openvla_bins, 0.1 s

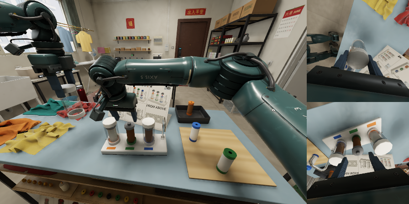R -110 64 410, 4 67 74, -99 -5 10, 63. L -311 -41 369, 0 89 46, -5 -46 89, 55. Base. Head -5 28. Camera 432, 0 -89 -46

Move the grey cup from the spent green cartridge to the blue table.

128 133 134 128 128 128 147 128 128 128 128 128 128 104 128 128 128 128 128
